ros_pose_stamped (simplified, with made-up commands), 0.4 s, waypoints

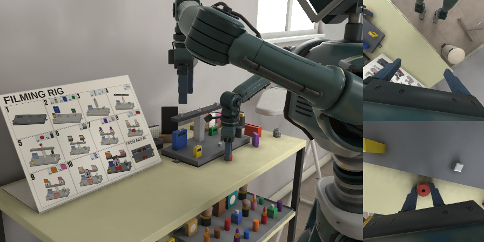R 302 -372 16, 0 0 -100, -10 -99 0, 32. L 416 -12 323, 0 0 -100, 0 100 0, 110. Base. Camera 296 927 534, 13 -95 -29, -99 -14 1
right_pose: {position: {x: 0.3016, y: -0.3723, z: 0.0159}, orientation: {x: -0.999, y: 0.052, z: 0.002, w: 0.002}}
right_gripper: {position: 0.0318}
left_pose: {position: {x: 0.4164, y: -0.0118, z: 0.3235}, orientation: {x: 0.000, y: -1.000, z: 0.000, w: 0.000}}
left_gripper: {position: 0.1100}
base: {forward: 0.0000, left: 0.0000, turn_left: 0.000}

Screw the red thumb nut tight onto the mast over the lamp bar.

right_pose: {position: {x: 0.3254, y: -0.3961, z: 0.1420}, orientation: {x: -0.983, y: -0.184, z: 0.000, w: 0.003}}
right_gripper: {position: 0.0238}
base: {forward: -0.0001, left: 0.0001, turn_left: 0.000}
